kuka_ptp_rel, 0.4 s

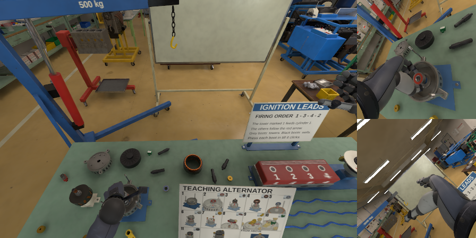R joints -18 31 54 137 71 -37 69, 419 -407 1402, 77 63 6, 60 -76 25, 96, tips 15 -12 123, 21 106 124, 4 106 125, -13 107 122, -28 104 102. L joints -27 12 -14 124 -24 -72 52, 329 232 905, -2 -1 -100, -86 -50 2, 22, tips 16 -20 125, 16 -69 125, 6 -45 63, -10 -43 56, -22 -42 51. Torso joints 891. Base. Camera 131 -3 1604, 70 -2 -72, -3 -100 0

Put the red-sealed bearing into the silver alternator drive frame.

R: PTP_REL {A1 0.09, A2 0.10, A3 0.05, A4 0.02, A5 -0.08, A6 -0.11, A7 0.19}
L: PTP_REL {A1 0.07, A2 0.88, A3 -0.47, A4 -0.70, A5 0.08, A6 0.43, A7 1.19}
L: GRIP(6.5)
